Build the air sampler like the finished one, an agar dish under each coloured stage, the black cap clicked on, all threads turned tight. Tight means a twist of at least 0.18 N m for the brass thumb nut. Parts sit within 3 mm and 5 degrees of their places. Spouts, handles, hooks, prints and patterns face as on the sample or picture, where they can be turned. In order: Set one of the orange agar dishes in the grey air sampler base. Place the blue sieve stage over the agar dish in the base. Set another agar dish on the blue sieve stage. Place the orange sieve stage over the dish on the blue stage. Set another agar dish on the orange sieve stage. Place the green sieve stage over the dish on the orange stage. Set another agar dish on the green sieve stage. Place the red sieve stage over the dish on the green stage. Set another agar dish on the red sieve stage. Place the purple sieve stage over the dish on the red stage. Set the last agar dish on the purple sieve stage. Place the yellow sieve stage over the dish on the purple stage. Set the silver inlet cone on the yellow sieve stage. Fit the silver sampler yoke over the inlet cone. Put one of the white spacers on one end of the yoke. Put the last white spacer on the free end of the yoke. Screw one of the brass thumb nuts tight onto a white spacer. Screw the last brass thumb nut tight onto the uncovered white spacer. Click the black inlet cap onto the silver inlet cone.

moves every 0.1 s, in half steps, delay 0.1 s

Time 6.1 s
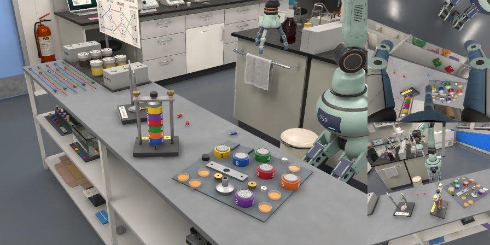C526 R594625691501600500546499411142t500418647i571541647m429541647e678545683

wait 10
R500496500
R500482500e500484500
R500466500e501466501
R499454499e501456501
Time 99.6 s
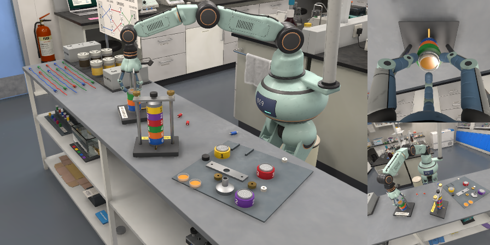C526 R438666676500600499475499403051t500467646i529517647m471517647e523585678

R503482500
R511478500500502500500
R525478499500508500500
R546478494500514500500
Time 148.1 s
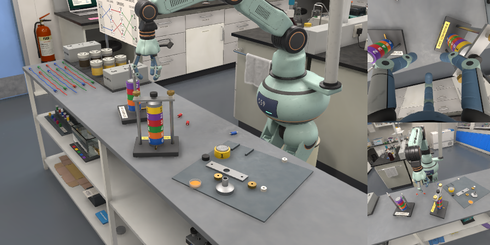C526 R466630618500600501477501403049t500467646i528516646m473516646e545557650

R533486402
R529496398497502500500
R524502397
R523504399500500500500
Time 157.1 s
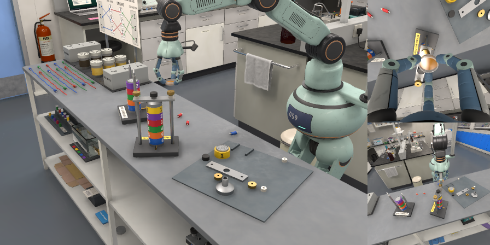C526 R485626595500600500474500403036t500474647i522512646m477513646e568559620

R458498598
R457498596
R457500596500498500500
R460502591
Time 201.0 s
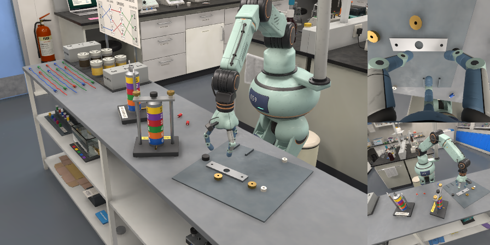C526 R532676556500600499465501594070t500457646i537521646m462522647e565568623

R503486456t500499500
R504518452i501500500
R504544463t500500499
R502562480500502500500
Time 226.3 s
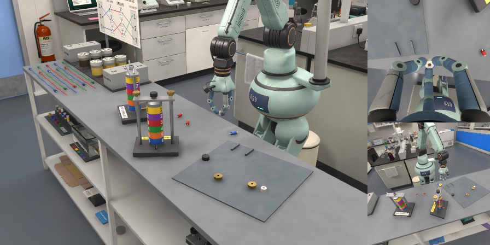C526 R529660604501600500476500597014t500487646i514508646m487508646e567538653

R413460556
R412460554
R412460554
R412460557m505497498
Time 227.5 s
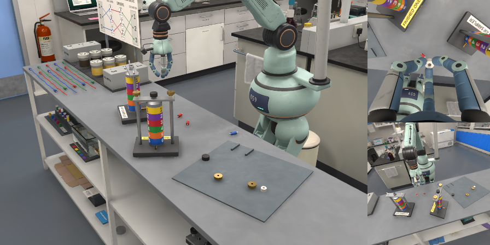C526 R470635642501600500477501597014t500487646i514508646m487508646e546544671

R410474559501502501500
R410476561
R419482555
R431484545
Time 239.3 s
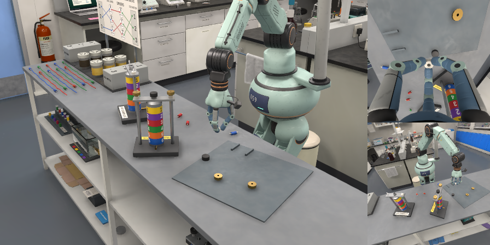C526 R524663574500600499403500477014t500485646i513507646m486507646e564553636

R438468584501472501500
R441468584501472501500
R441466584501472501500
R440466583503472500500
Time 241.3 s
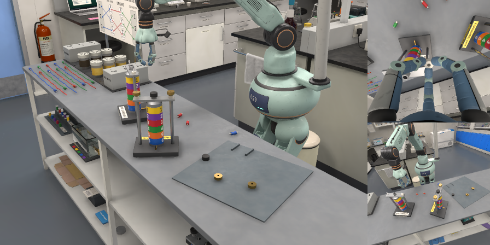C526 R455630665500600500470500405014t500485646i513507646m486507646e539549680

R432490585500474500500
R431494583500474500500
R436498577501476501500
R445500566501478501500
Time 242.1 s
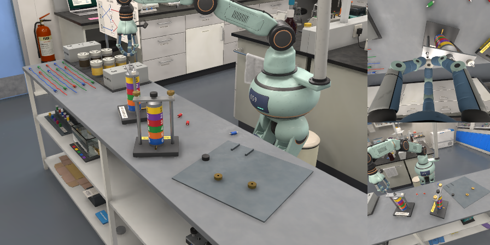C526 R434628691500600500498500400014t500485647i513507646m486507646e521574692

hold
hold
R501514499
R503528500
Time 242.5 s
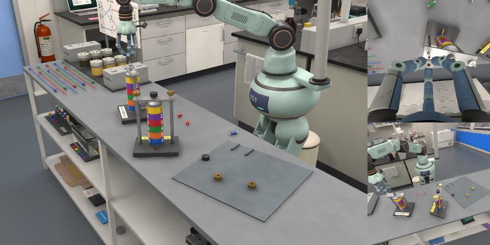C526 R434630691500600500498500400014t500485647i513507646m486507646e520574692

R501524499
R500514500
R500510500
R500510500
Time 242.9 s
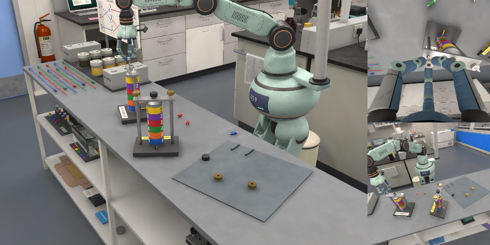C526 R434634691500600500498500400014t500485647i513507646m486507646e521573692

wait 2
R500500500
hold
R500502500
R500512500
R500520500
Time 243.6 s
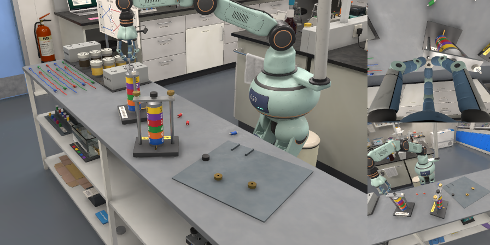C526 R434635691500600500498500400014t500485647i513507646m486507646e521573692

R500522500
R500518500
R500512500
R500508500
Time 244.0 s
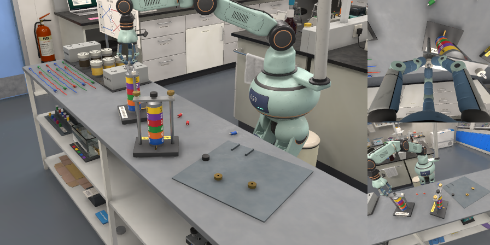C526 R434639691500600500498500400014t500485647i513507646m486507646e521574692

hold
hold
Rt500504498m505497497
Rt500502499i497499499m502499499
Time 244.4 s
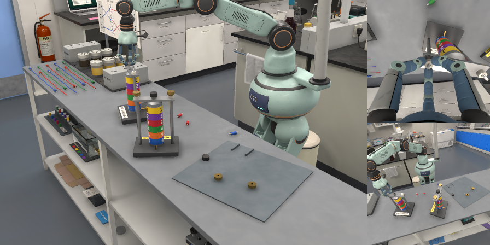C526 R434640691500600500498500400014t500485646i513507646m486507646e521573692

Rt500499500i501500500m499500500
Rt500497500i502501500m498501500
Rt500496500i504502500m497502500
Rt500496500i504502500m497502500
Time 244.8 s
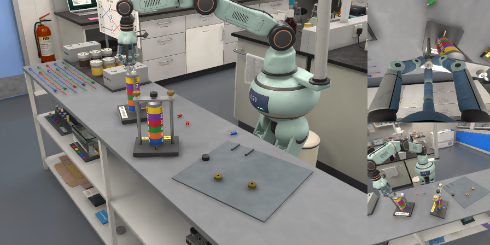C526 R434640691500600500498500400019t500482646i515508646m484508646e521573692

hold
hold
hold
R500498500t500497500i503502500m498502500
R500494500
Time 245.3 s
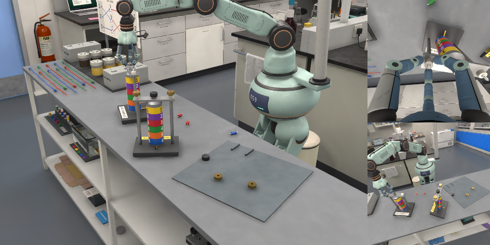C526 R434640691500600500498500400025t500479647i518510646m482510647e521573692

R500486500i502502500
R500476500
R501472499
R504474496
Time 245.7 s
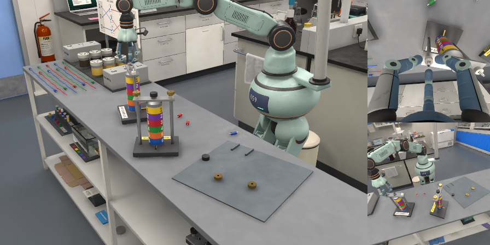C526 R435635691500600500498500400030t500477647i520511646m480511647e521573692

R514478485
R526480475
R542480460
R559478445500498500500
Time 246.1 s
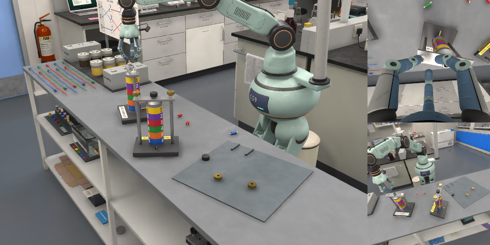C526 R440631686500600500498500400030t500477647i520511646m480511647e527563689

R571478435
R575480428
R578488425500498500500
R575498425t500499500i501501500m499501500
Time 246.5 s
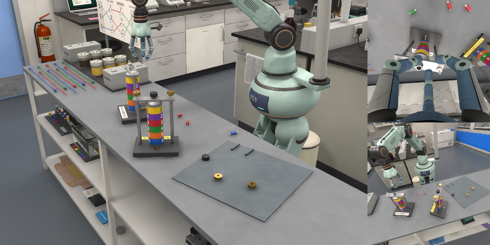C526 R456627670499600500499500400030t500477647i520511646m480511647e541547682

R575510422500498497500t500495500i504503500m495503500
R572522425500498497500
R569534425499496499500
R566542425
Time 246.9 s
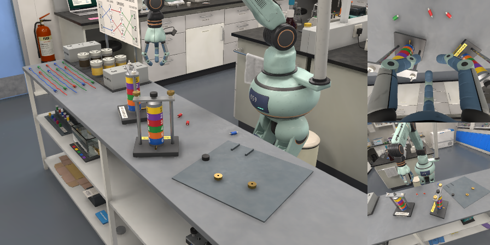C526 R472631654500600500501500400039t500472647i523514646m476514647e551539676

R565544427499498499500i501500500
R566542425499498499500
R568538424500496500500
R569536422
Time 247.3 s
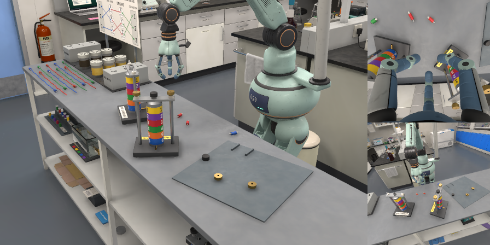C526 R487641637500600501503501400040t500472647i524514647m475514647e556537670

R568534424499498499500
R568536424499498499500
R566538422499498499500
R559538421499498499500
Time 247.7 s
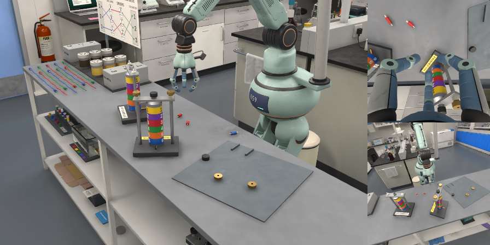C526 R500648623500600501505501400040t500472647i524514647m475514647e559537665

R553540416
R548542413499498499500
R540542409
R533540405499498501500
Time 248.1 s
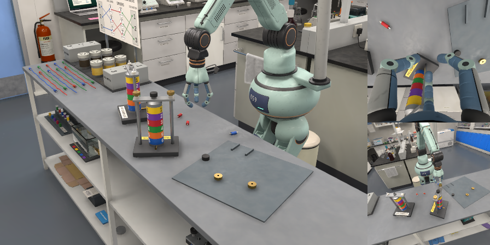C526 R512658602500600501506501400040t500472647i524514647m475514647e560543651

R527538403
R523538401499498499500
R522540403
R520542402
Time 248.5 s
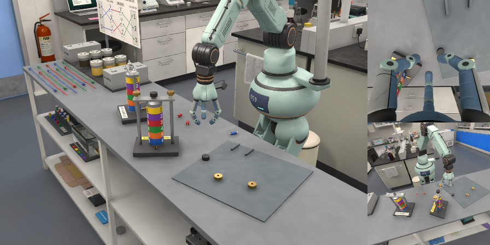C526 R517666580500600501507501400040t500472647i524514647m475514647e560555637

R519542403
R520544404
R520546404
R518546405
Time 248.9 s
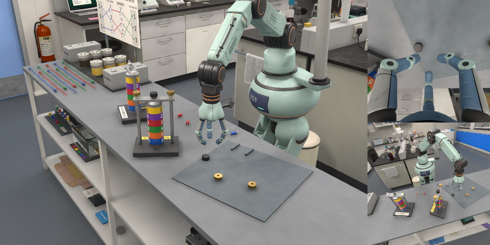C526 R522676559500600501507501400040t500472647i524514647m475514647e560572624

R516546409
R517542417
R513536436
R508528456
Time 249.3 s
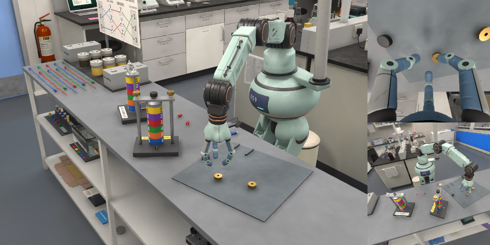C526 R525685541500600501507501400040t500472647i524514647m475514647e563595614

R503516473
hold
hold
hold
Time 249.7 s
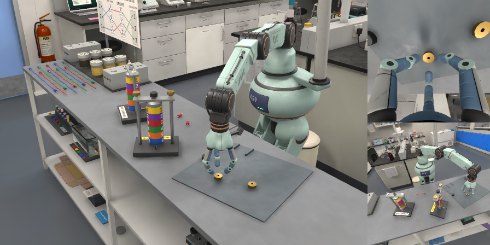C526 R526687537500600500507500400040t500472647i524514647m475514647e564602612

R500504500
R500520500
R500534500
R500534500
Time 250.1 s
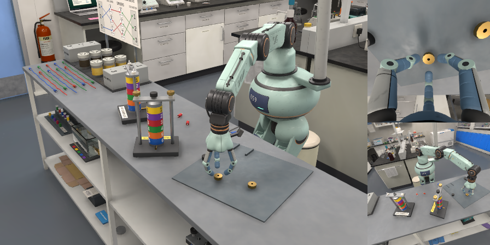C526 R526691538500600500507500400040t500472647i524514647m475514647e563605612

R500526500t500505500i496498500m504497500
R500516500
R500510500t500505500i496498500m504497500
Rt500505500i496497500m505498500
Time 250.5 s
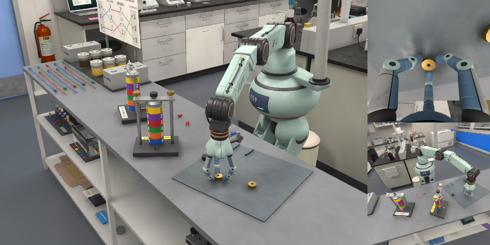C526 R526695538500600500507500400032t500477647i521512647m479512647e563608612

Rt500505500i496497500m505498500
Rt500505500i496497500m505498500
Rt500501500i498499500m501500500
Rt500504498i494497497m505496497
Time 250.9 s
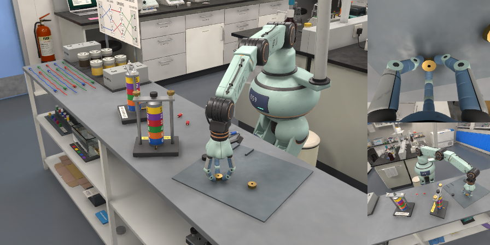C526 R526695538500600500507500400025t500480647i519510647m482511647e563608612

Rt500508496i489494494m510493494
Rt500511494i486492492m514491492
Rt500511495i487493493m514492493
R499498501500498500500
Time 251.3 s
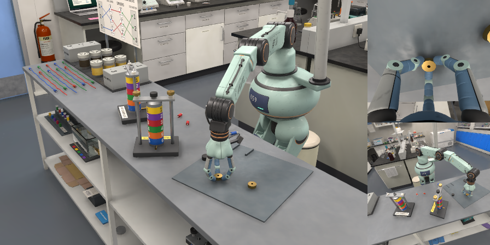C526 R526695538500600500507500400023t500482646i517509646m483510646e563608612

R495490512500494500500t500510496
R491478527500490500500
R485464546499484501500
R478456565500478500500
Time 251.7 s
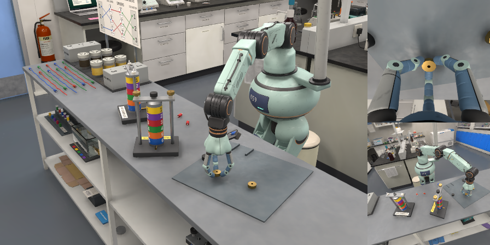C526 R524691543500600500515500401023t500481646i517509646m483510646e562595614

R473452582500474500500
R471450587500470500500
R470448592503470500500
R470448592503468500500
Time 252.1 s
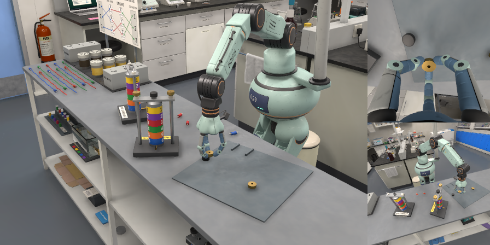C526 R518680562500600499536499407023t500481646i517509646m483510646e558573625

R470450592503466500500
R468450593503466500500
R468452593503466500500
R467452592501464499500
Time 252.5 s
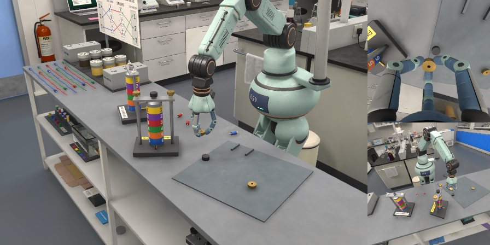C526 R511669582500600499559500419023t500481646i517509646m483510646e556557638

R468454590501464499500
R468454590501464501500
R465452590501464501500
R462452588503464500500
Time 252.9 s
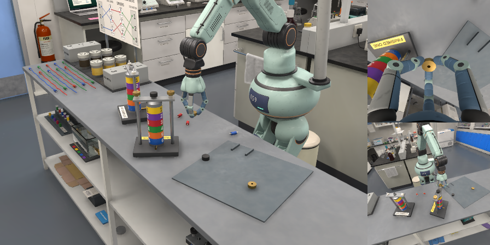C526 R504659602500600499579500438023t500482646i517509646m483510646e556547651

R454452585503466500500
R447452581503470500500
R438454576501472501500
R431454572501474501500
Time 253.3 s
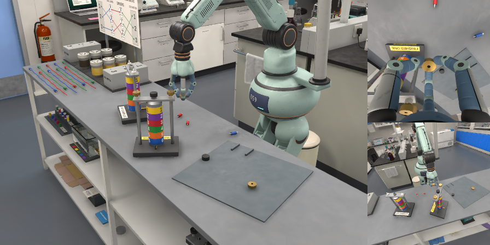C526 R492649620500600499591500458023t500482646i517509646m483510646e555542661

R428456566503478500500
R423456562501480499500i488494495
R420460563500482500500
R420464560501484501500
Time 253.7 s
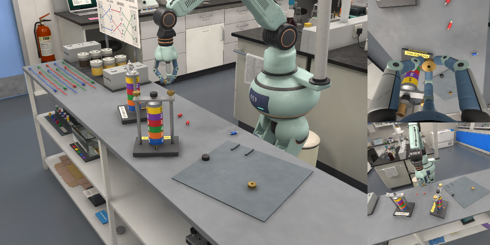C526 R476639634500600499596499473023t500482646i517510646m483510646e549544668

R420466560501482501500
R419468561501482501500
R417470563501484501500
R419472564501484501500
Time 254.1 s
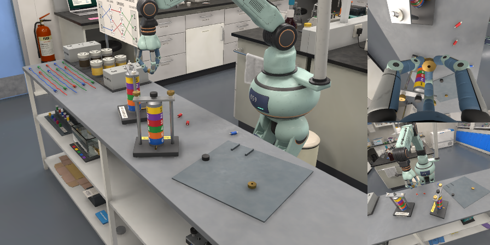C526 R458632648500600500599500486023t500482646i517510646m483510646e539551672

R427476558500486500500
R440480548500488500500
R455488534501490501500
R471494522501494501500
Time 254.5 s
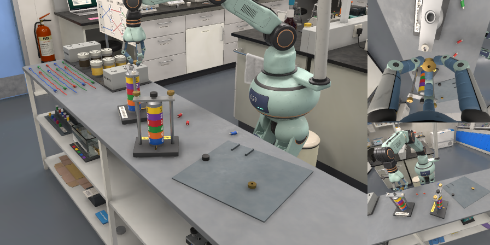C526 R445627658501600500600499496023t500482646i517510646m483510646e529562676

R486498512
hold
hold
hold
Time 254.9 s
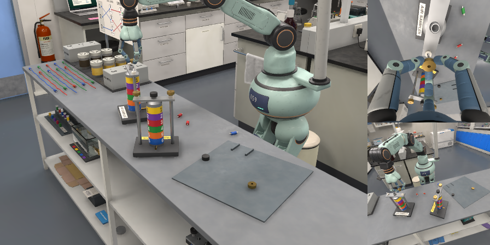C526 R443627660500600500600500497023t500482646i517510646m483510646e528564677

R499518499
R497534500
R499530501
R500514500
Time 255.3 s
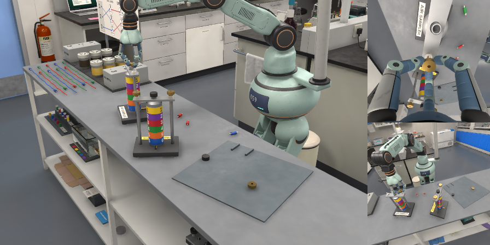C526 R442632660500600500600500497023t500482646i517510646m483510646e527565677

R500508500
R500508500
R500506500
hold
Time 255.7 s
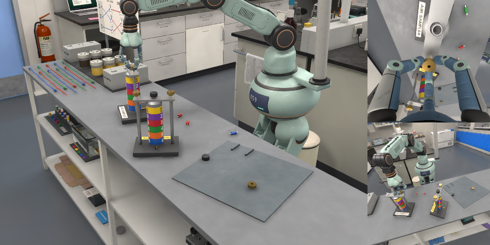C526 R442634660500600500600500497023t500482646i517510646m483510646e527565677

hold
R500504500
R500508500
R500508500
R500506500
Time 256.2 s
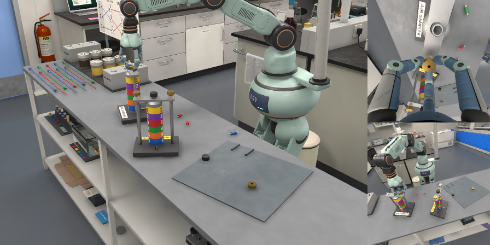C526 R442635660500600500600500497023t500482646i517510646m483510646e527565677

hold
hold
hold
R500500500499546501500t500512494i485493492m516490491
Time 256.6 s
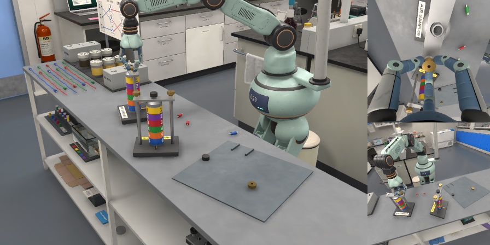C526 R443636660500600500600500497023t500482646i517510646m483510646e527566677

R500500500499592501500t500514494i482492491m518489490
R500500500500610500500t500514493i482492490m518488489
R500500500499608499500
R500498500497610500500
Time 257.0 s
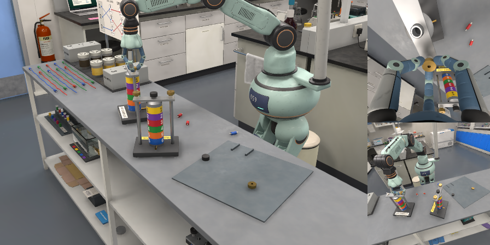C526 R443636660500600500571500430022t500482646i517509646m483510646e527565677

R499498499499612501500
R499500499500610500500
R499500499500610500500
R499498499500612500500
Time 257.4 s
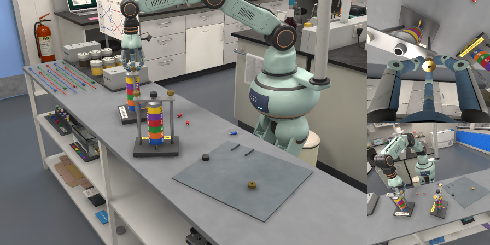C526 R443636660500600500495500400022t500482646i517509646m483510646e527565677

R499498499499610501500
R497500500499610501500
R497500500497610500500
R497498500497612500500
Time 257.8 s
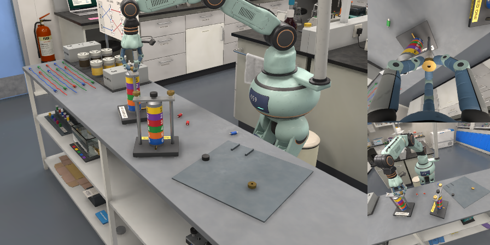C526 R443636660500600500423500436022t500482646i517509646m483510646e527565677

R497498500500612500500
R497500500500612500500
R497498500499610501500
R499498501499608501500
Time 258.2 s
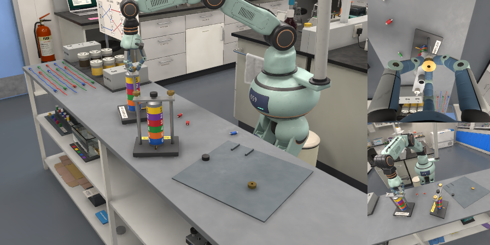C526 R443636660500600500401500515022t500482646i517509646m483510646e527565677

R497500503500608500500i481494491m518489490
R497498503500612500500
R499498501499612501500
R499500501499610501500
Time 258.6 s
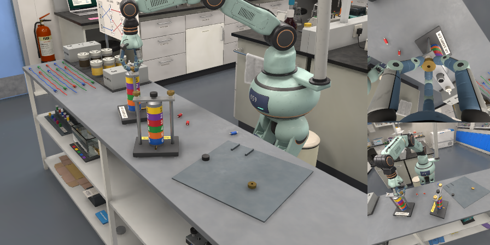C526 R443636660500600500444500583022t500482646i516509646m483510646e527565677

R499498501499610501500
R500498503500610500500
R500500503500610500500
R500500503500610500500
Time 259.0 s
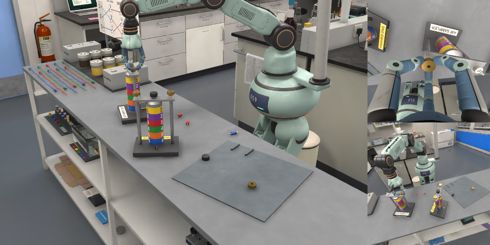C526 R442636660500600500524500597022t500482646i516510646m483510646e527565677

R500500503499610501500t500511495i486494493m514492492
R501500501499610501500t500504499i495498498m505497498
R501498501500602500500t500499500i501501500m499500500
R500500500499562499500t500497500i503502500m498501500
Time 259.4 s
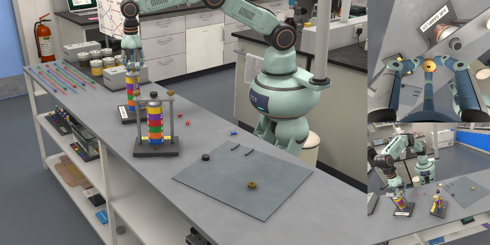C526 R443636660500600500587500550024t500480647i517510646m482510646e527565677

R500500500500524500500t500495500i504503500m496502500
Rt500494500i505503500m495503500
Rm496503500
R500500500500492500500m498502500
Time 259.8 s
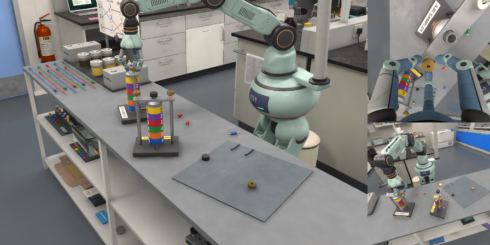C526 R443636660500600500592500540036t500474647i522513646m477513646e527565677

R500500500500452500500
R500500500500412500500
R500500500501394499500
R500502500501390499500
